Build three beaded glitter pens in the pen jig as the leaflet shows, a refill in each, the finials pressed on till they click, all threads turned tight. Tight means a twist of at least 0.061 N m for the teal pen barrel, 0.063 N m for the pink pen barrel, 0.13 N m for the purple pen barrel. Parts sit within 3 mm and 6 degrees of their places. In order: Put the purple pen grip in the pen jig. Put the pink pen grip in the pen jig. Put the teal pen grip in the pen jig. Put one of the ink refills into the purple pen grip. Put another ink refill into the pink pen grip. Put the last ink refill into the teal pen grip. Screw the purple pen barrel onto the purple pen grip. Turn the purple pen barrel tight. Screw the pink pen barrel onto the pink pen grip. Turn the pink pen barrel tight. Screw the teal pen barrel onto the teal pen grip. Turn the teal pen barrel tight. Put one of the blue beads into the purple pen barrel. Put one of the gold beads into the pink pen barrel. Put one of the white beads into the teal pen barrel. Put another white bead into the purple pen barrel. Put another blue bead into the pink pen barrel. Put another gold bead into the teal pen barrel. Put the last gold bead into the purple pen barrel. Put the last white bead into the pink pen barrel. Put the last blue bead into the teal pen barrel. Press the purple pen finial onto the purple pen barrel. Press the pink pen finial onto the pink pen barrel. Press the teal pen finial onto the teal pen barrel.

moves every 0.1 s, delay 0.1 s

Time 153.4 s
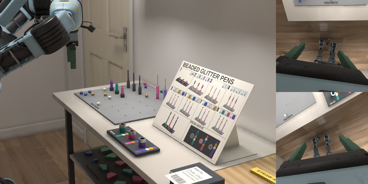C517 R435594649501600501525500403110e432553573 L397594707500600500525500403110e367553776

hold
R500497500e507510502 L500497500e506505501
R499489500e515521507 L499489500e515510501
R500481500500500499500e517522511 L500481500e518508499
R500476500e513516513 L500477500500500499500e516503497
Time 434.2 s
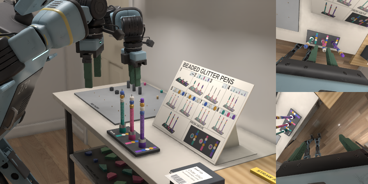C517 R466582546501600501488501401110e415556494 L496610628505600503547500412028e472557704

L490513553501500499500
L491513554e485507550
L493512554501500499500e481505549
L495512554501500499500
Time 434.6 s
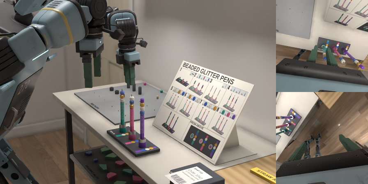C517 R466582546501600501488501401110e415556494 L491615651507600503547500412028e466560727

L498512554501500499500
L500514555502500499500
L502512555502500498500
L504512554e469511537
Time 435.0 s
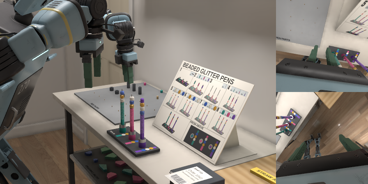C517 R466582546501600501488501401110e415556494 L490621675509599505547500412028e454566746

L506512554501500499500e468509533
L508512554501500498500e468510530
L509512554501500498500e468510526
L509512554502500498500
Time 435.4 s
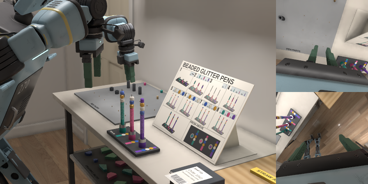C517 R466582546501600501488501401110e415556494 L493626698512599506547500412028e440570759

L509511554
L509513554501499499500
L510512554501499498500
L509512554501500498500
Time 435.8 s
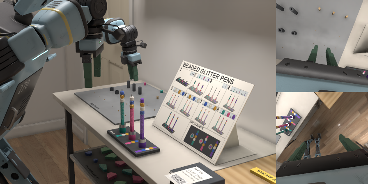C517 R466582546501600501488501401110e415556494 L496631721514599507547500412028e428575766

L509511554501500498500
L509512553501500498500
L509512553502500498500
L509512553502500498500
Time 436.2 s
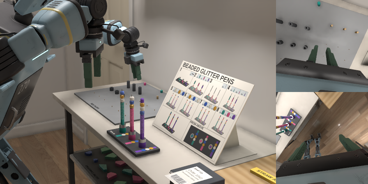C517 R466582546501600501488501401110e415556494 L500636744516598508547500412028e420578770

L509512554
L509512554501500498500
L509512553
L510511553501500498500
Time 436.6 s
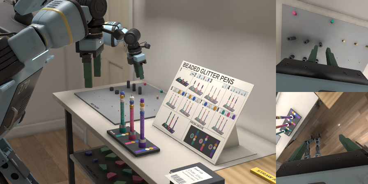C517 R466582546501600501488501401110e415556494 L504641767518598510547500412028e418579770

L510511553501500498500e509499498
L509512553e514498495
L510511553501500498500e519500493
L509513550
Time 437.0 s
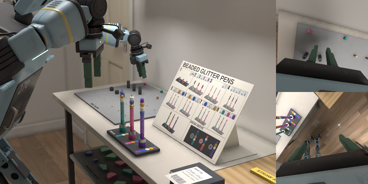C517 R466582546501600500488501401110e415556494 L508646790520597510547500412028e424579768

L507515538501500499500
L505515523
L502510510
L501504503
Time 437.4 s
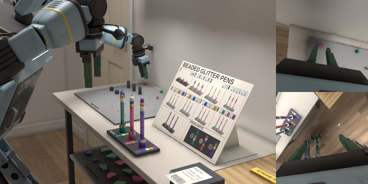C517 R466582546501600500488501401110e415556494 L510652805521597511547500412028e432582764

hold
hold
L500509498
L499517497
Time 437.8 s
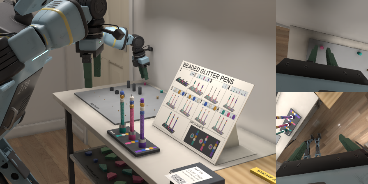C517 R466582546501600500488501401110e415556494 L510653805521597511547500412028e432582764

L500518497
L500514499
L500509500
hold
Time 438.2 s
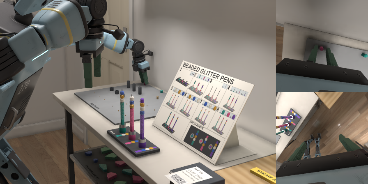C517 R466582546501600500488501401110e415556494 L510660804521597511547500412028e433585764

hold
L500500499500500500472
hold
L500500500
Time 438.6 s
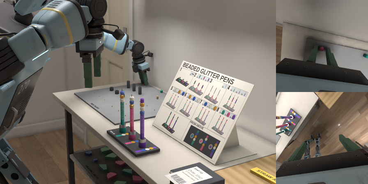C517 R466582546501600500488501401110e415556494 L510660804521597511547500412018e433585764

hold
L500498500
L500488499
L499478495
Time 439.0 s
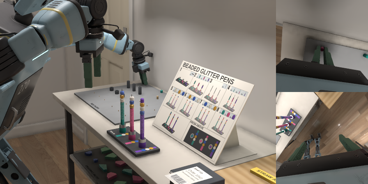C517 R466582546501600500488501401110e415556494 L510660804521597511547500412012e432584764

L496478480
L494483463
L492486453
L491486448
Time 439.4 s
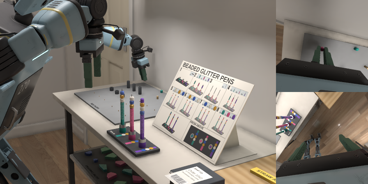C517 R466582546501600500488501401110e415556494 L508651793521597512547500412012e423580769

L491486446
L492486446
L492486446
L491486446
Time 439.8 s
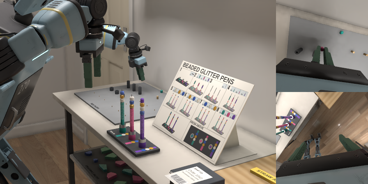C517 R466582546501600500488501401110e415556494 L505645770522597512547500412012e417579771

L491486446e502496500
L491487446e507495499
L492486446e511494497
L492487446e515494495
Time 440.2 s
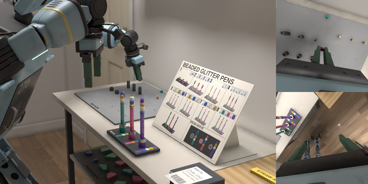C517 R466582546501600500488501401110e415556494 L501639747522597512547500412012e419578770

L492486446
L491486446
L491486446
L491486446
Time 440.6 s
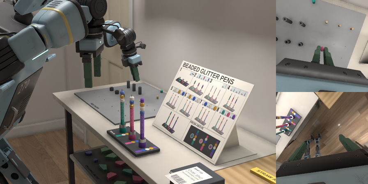C517 R466582546501600500488501401110e415556494 L497633724521597512547500412012e428575766

L491486446e531488483
L492486446e533487479
L492486447e534486476
L491486447e535487472
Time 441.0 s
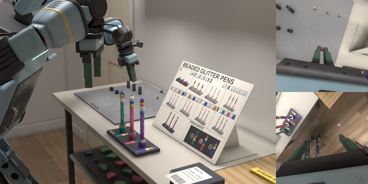C517 R466582546501600500488501401110e415556494 L494627701521597512547500412012e442570758

L491486446e535487467
L492486446e534485464
L494486446e533485459
L496485446e531486456
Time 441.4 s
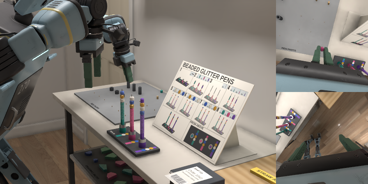C517 R466582546501600500488501401110e415556494 L490620678522597512547500412012e456563743

L498486446e528486454
L500485445e525486450
L501486446e521488451
L502486446e517488449
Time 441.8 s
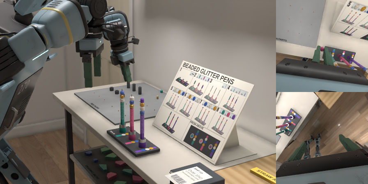C517 R466582546501600500488501401110e415556494 L490614655521597512547501412012e467558722

L505485446
L506486446
L507486446
L507487447
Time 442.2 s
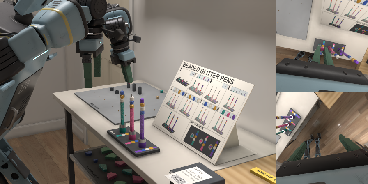C517 R466582546501600500488501401110e415556494 L492608632521597512547501412012e472554699

L505498459
L503511474e501504474
L502513489e501505490
L501506497e500501498
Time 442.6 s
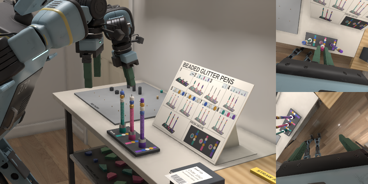C517 R466582546501600500488501401110e415556494 L494609616522597512547500412012e473555686

hold
hold
L499507501
L499514501
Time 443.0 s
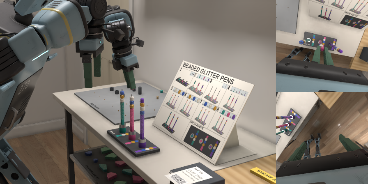C517 R466582546501600500488501401110e415556494 L494610616522597511547500412012e473555686

L500514501
L500510501
L500509500
L499510500
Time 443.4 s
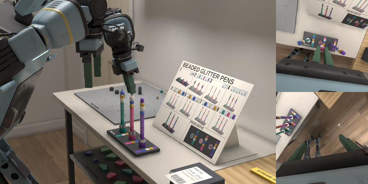C517 R466582546501600500488501401110e415556494 L494615616522597512547500412012e474558686

L500510500
L500512500500500501500
L500513500
hold
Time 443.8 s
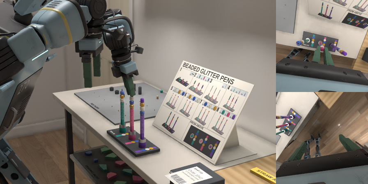C517 R466582546501600500488501401110e415556494 L494616616522597511547499412012e474559686

hold
L501507501
L501502501
L501501501
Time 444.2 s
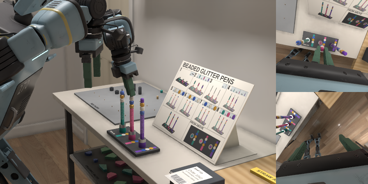C517 R466582546501600500488501401110e415556494 L494616616522597512547500412012e474559686

L500500501500500500513
L500500500500500500500
L500500500
hold
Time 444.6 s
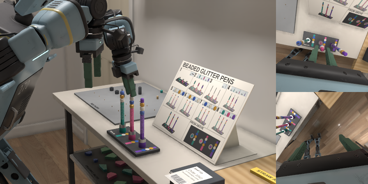C517 R466582546501600501488501401110e415556494 L494616616521597512547500412025e474559686

L500498500
L500488500
L500478503500500500503
L498478517e497487516
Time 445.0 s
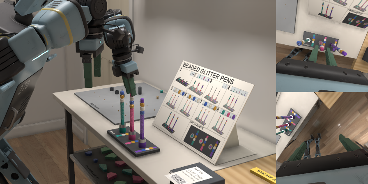C517 R466582546501600500488501401110e415556494 L494613617521597512547500412026e473557687

L497486533e497490534
L497499546e497497544
L496510551e495503551
L496515553
